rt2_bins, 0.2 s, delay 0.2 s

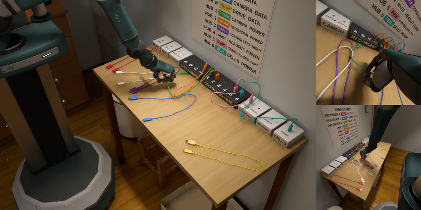R 294 531 20, -4 3 -100, 49 87 0, 0, tips 18 39 106, 19 52 107, 7 44 66. Base. Camera 1191 -76 897, -62 39 -68, 57 82 -5

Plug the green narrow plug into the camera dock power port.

0 128 128 128 128 128 128 254 128 128 128 128 128 128 128 129 128 128 128 128
